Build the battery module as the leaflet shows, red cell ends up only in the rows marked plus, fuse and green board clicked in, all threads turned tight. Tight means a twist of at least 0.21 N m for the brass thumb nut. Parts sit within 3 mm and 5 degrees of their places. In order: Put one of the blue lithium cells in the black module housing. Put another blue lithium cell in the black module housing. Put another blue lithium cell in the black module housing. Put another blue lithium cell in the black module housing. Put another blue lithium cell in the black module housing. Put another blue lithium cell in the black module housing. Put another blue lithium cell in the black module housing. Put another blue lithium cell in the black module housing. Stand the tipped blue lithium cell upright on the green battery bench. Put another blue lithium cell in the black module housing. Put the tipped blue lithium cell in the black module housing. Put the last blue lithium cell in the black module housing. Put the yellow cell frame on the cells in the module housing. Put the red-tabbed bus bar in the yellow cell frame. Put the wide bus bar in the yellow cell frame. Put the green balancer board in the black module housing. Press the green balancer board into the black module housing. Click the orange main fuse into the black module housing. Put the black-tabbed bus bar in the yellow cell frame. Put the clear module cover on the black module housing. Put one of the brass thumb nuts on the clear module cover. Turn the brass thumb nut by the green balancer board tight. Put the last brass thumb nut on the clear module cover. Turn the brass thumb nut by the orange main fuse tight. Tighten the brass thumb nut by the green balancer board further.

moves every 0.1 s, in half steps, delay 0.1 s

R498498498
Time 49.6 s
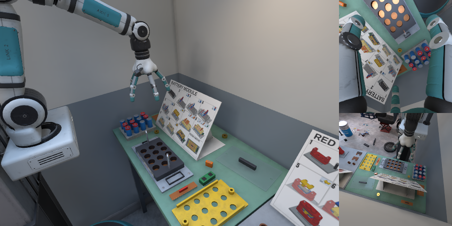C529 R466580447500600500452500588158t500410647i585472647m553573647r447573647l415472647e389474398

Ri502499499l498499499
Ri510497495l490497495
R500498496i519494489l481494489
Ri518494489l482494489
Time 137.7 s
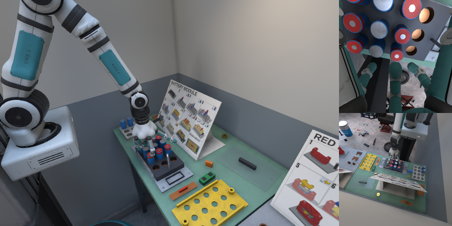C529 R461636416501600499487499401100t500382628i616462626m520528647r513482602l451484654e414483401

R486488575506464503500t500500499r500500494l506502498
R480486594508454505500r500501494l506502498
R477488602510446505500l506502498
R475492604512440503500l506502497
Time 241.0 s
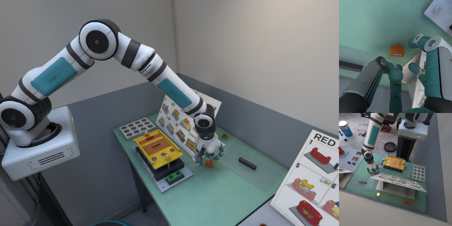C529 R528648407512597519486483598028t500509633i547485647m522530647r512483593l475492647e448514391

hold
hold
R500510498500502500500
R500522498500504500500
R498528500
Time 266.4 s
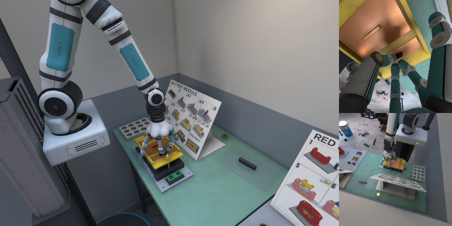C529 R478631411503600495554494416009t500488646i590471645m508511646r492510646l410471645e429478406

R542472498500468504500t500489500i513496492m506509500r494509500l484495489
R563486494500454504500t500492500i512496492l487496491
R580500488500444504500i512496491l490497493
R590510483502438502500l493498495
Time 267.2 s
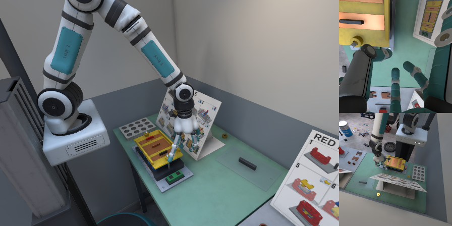C529 R510630406501600497597499477033t500476646i610464632m514520646r486520646l388464630e449489404

R596524482502434500500i504499496l499499499
R598524482502434500500i502500498
R602526484502436500500i502499498l497499497
R604528487500438500500i503499497
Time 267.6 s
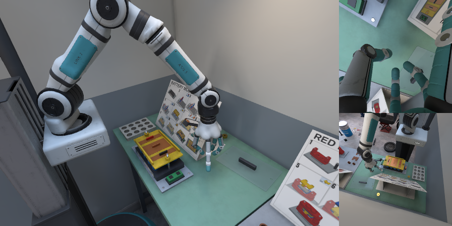C529 R531636402500600499597500526033t500476646i611464631m514520646r486520646l388463630e463501401

R603530495500448500500i503499497
R602532505502460498500i501500499
R599534516502474498500i501500499
R592534522500484498500
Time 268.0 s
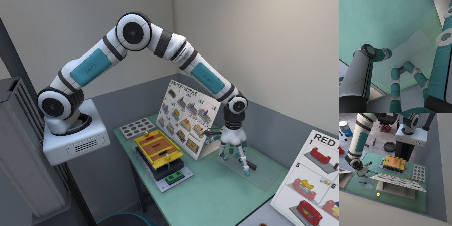C529 R551642401499600500583501556033t500476646i612464630m514520646r486520646l388463629e473515401

R574528522500490498500
R553520516
R527508509500498496500
hold
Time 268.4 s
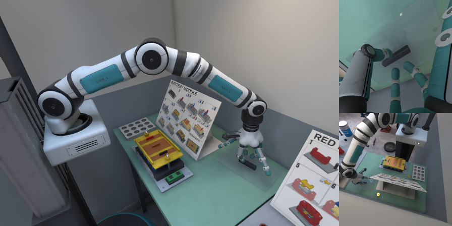C529 R568649405499600500578501563033t500476646i611464631m514520646r486520646l387463629e481533403

hold
R498498502
hold
hold
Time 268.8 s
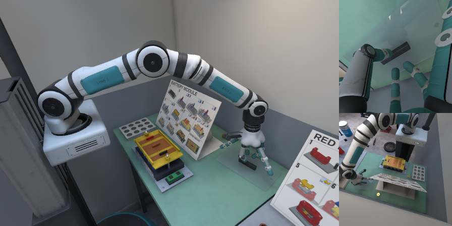C529 R570649406500600500577499563033t500476646i611464631m514520646r486520646l387463629e481534403

B500499500
R498498504 B499498500
R495498508 B499496500
R495498512 B498494500
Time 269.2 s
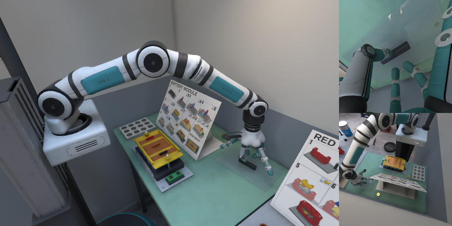C529 R570649406501600500577499563033t500476646i611464631m514520646r486520646l387463629e482534403

R494496515 B498492500
R494498517 B497491500
R494498519 B497490500
R492500523 B497489500
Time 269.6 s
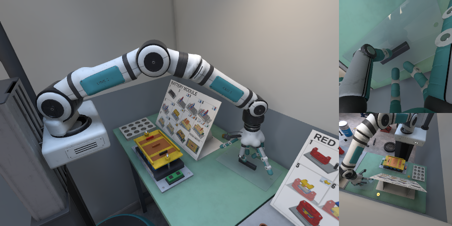C529 R570649406501600500577499563033t500476646i611464631m514520646r486520646l387463629e482533401

R491498525 B496487500
R491498527 B496486500
R491496527 B496486500
R493496529 B496485500
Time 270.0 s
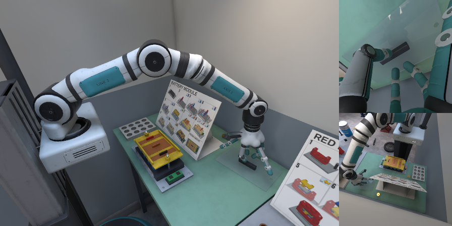C529 R569649406501600500577499563033t500476646i611464631m514520646r486520646l387463629e483532399

R491498533 B495484500
R491498531 B495484500
R491498529 B495485500
R491498531 B495485500
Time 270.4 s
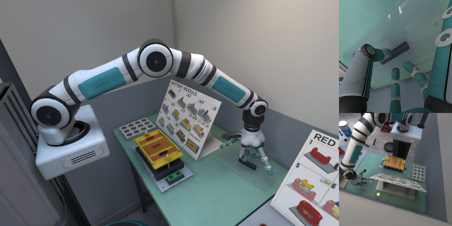C529 R570649406501600500577499563033t500476646i611464631m514520646r486520646l387463629e483532395

R491498531 B495485500
R491498529 B496485500
R491498527 B496486500
R491498525 B496487500
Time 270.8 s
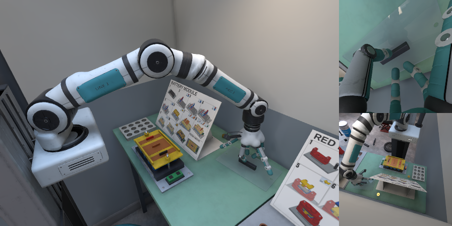C529 R569649406501600500577499563033t500476646i611464631m514520646r486520646l387463629e484531391

R492498523 B496488500
R494496521 B497489500
R494498519 B498491500
R494498515 B498492500
